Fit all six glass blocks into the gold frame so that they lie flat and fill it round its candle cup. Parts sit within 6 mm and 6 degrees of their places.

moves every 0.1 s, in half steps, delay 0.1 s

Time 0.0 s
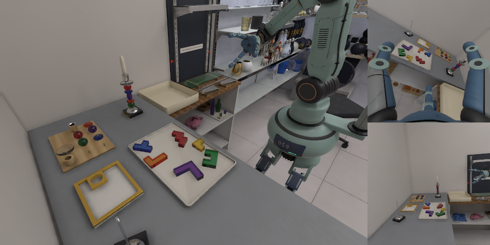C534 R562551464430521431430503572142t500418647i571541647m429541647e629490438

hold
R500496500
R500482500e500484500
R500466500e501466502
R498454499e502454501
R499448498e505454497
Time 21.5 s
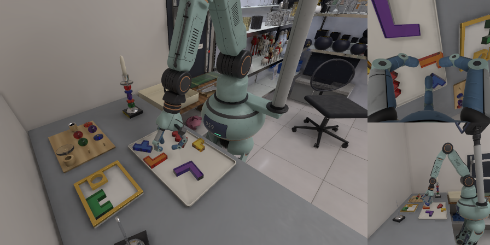C534 R488615380486598485401486502045t500470632i526515632m474515632e523476417

R595532569524500476500
R588530563520500481500
R574524553514500487500
R543514531508500494500
R516506511
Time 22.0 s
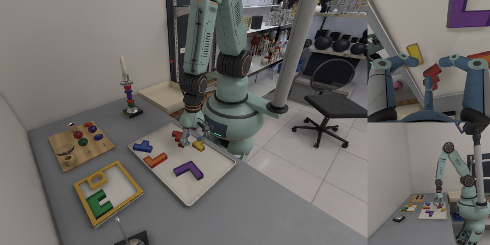C534 R509622395499600499400499501045t500470632i526515632m474515632e524476415

hold
hold
hold
R501500496 B500498500
R505500491 B499495500
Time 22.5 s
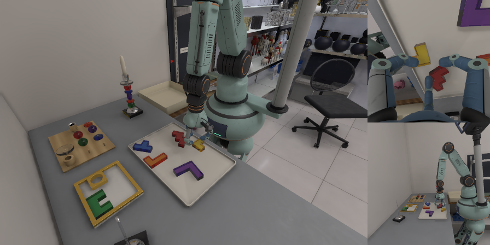C534 R509622395499600500400499501045t500470632i526515632m474515632e524476414

R508500488 B498493500
R511500484 B498490500
R514500481 B498488500
R514500479 B498487500
R515500477 B498486500
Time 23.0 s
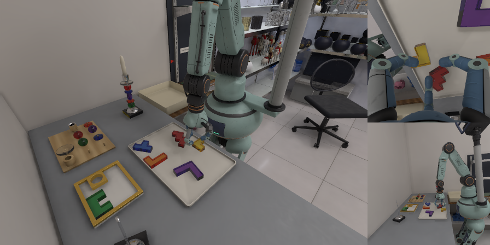C534 R510622395499600500400499501045t500470632i526515632m474515632e523476417

R515500475 B498486500
R515500477 B498486500
R515500477 B498487500
R512500481 B498488500
R511500484 B498490500
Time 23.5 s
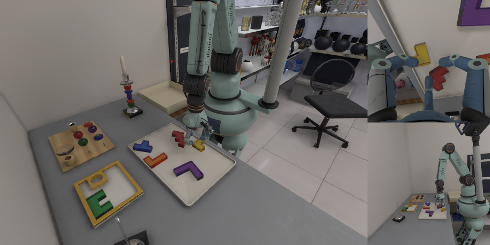C534 R509622395499600500400499501045t500470632i526515632m474515632e521477420

R508500488 B498493500
R507500491 B499496500
R503500497
hold
hold
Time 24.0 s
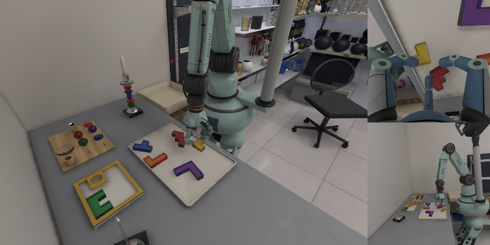C534 R509622395499600500400499501045t500470632i526515632m474515632e521477421

hold
R502502501
R505512504
R510522507
R512526508500502500500
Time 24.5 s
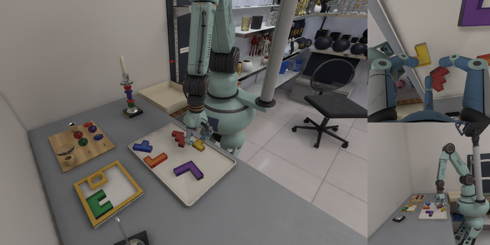C534 R510624396499600500400499501045t500470632i526515632m474515632e520479419

R513524506
R507522504
R501520502
R500516500501500498500
R500508500
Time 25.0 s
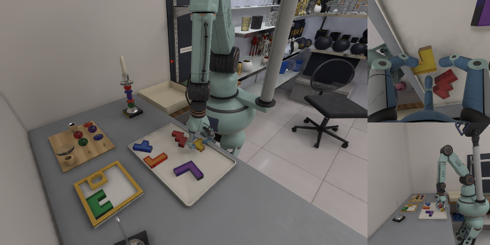C534 R512630397500600500400500502045t500470632i526515632m474515632e518483413

R500504500
hold
hold
hold
Rt500503500i496498500m504498500
hold
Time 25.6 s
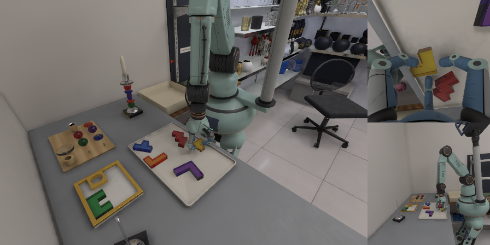C534 R512631397500600500400500502044t500470632i526515633m474515632e518483413

Rt500506500i496498500m504498500
Rt500505500i496497500m504498500
Rt500504500i496497500m504498500
Rt500503500i496497500m504497500
Rt500498500i499500500m500499500
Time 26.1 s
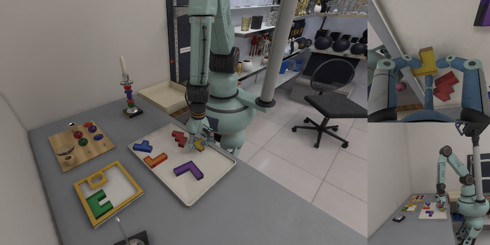C534 R512631397500600500400500502032t500476633i521512633m479512633e518483413

Rt500505497i492496495m508495495
Rt500511493i484491489m516491489
Rt500516490i480488484m521488484
hold
hold
R500488500
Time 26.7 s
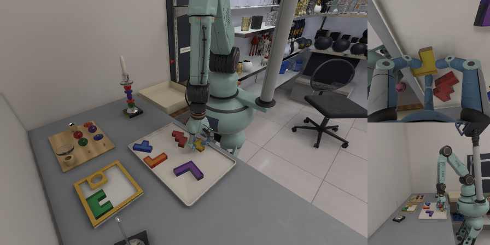C534 R512631397500600500400500502031t500476632i520512632m480512632e518483413

R498474499
R488454497
R474438490499500502500
R441440475495500503500
R411452464490500505500
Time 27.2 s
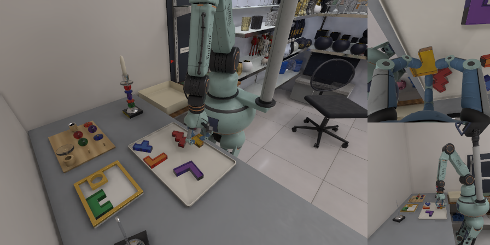C534 R508620395499600499400499502031t500476633i520511632m480512632e521476424

R394466457484500512500
R388474455480500519500
R387480457479500523500
R387484457478500525500
R390486456484500520500
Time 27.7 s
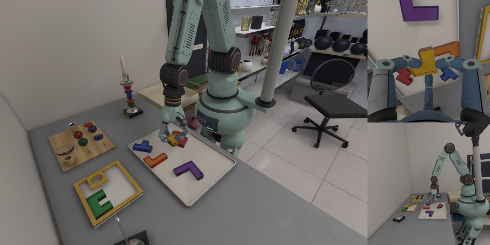C534 R478612383485597483401486503031t500476633i520511632m480512632e515476428

R389490453490498514500
R385502450501498504500
R385516450509498496500
R387530453519498485500
R390536454523500478500
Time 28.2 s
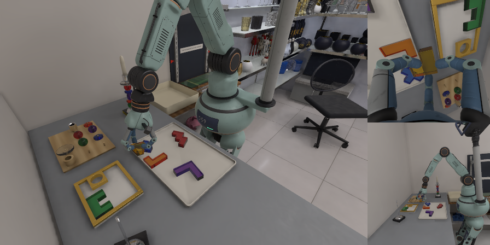C534 R448612370482597482402482502031t500476633i520511632m480512632e499489419

R401538459524500476500
R418532466518500480500
R442526477512500487500
R470516487506500495500
R489508495
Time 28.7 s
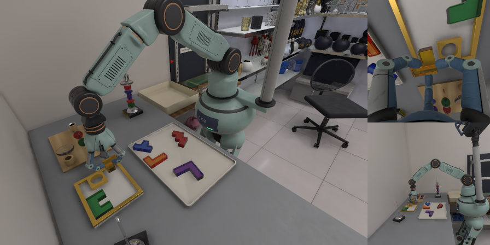C534 R427622362501600500400501500031t500476633i520511632m480512632e483513409

hold
Ri480487485m520487485
hold
hold
R501500498501500498500
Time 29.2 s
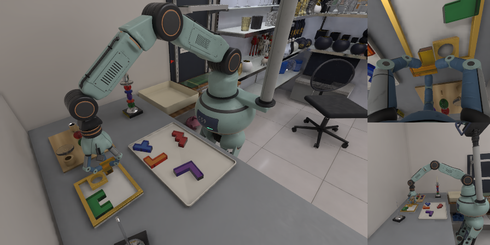C534 R426622362500600500400500500031t500476633i520511632m480511632e483514408

R501504496501500496500
R501508498501502496500
R500508500
R500508500
R500508500
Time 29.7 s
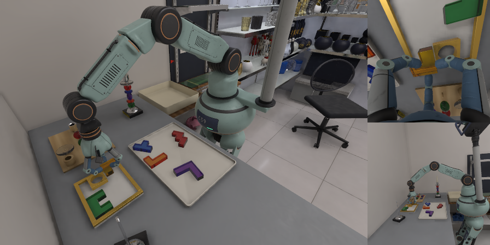C534 R426624361502600501400502501031t500476633i520511632m480511632e482516408

R500510500
R500510500
R500508500
R500508500
R500508500
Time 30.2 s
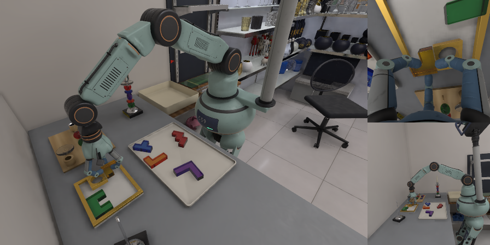C534 R426627361502600501400502501031t500476633i520511632m480511632e481518407

R500508500
R500508500
R498506501500502500500
R498504501
hold
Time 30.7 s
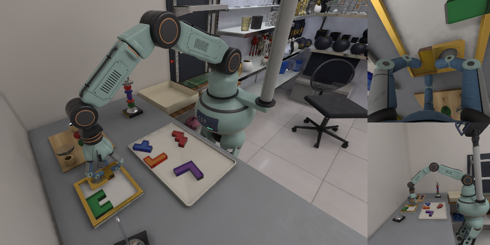C534 R426629361502600501400502502031t500476633i520511632m480511632e481519407

Rt500516489i481487485m519487485
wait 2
Rt500509495i490493494m510493494
Rt500501500i499500500m501500500
Rt500498500i502501500m498501500
Rt500495500i504502500m496502500
Rt500494500i506503500m495503500
Rt500497500i504503500
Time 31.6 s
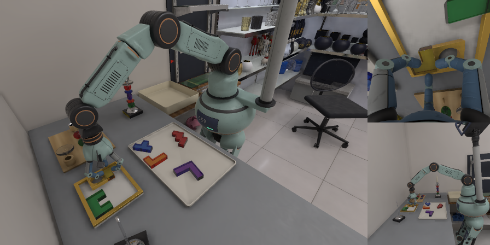C534 R426629361502600501400502502036t500472633i522512632m478512633e481519407

hold
hold
hold
hold
R500490500t500497501i503502501m497502501
R503478503500502500500
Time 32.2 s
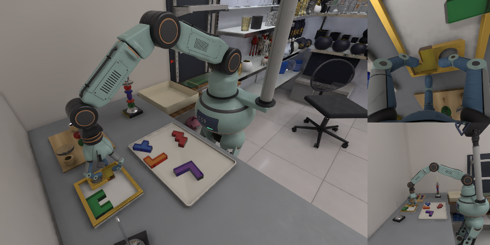C534 R426628361503600501400502502043t500470633i525515633m475515633e481518407

R521468512494504507500t500497500
R544464527487508515500
R573462544481514524500
R594464558475520528500
R605466563472526523500
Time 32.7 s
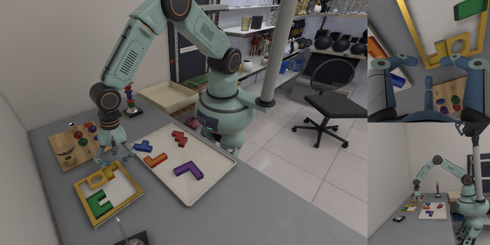C534 R440619370485598487402487513049t500467633i528516633m472516634e494494417

R605472563475532514500
R603482563483538501500
R605492563488542490500
R603506561500544479500
R601520560510542472500
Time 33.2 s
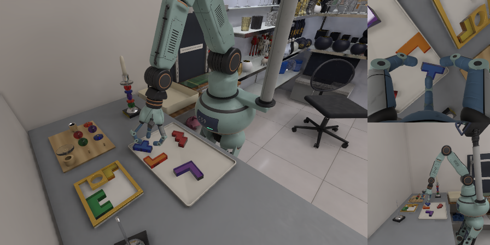C534 R468614387479596480413491549049t500467633i528516633m472516634e511478428

R599528555518536468500
R597530555521530469500
R589528551519522476500
R577526543515516484500
R554522530509510490500
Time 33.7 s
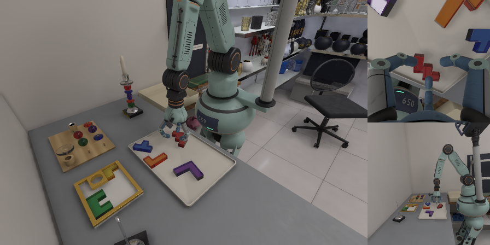C534 R493622402498600498428500569049t500467633i528516633m472516634e513478426

R529516517
R511510505
hold
R500500500
hold
hold
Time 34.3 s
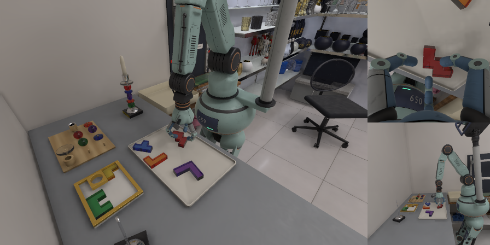C534 R497624404500600500429500571049t500467633i528516633m472516634e513478424

hold
R499516502502502499500
R499530504
R499532502
R500526500
R500516500
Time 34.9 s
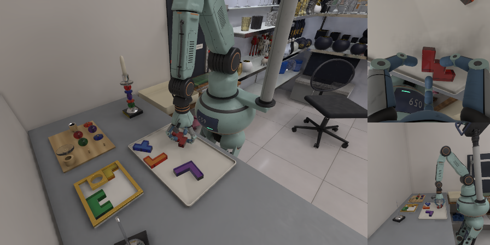C534 R497630404501600501430500571049t500467633i528516633m472516634e509483419

R500508500
R500504500
hold
hold
Rt500505499i496498499m503498499
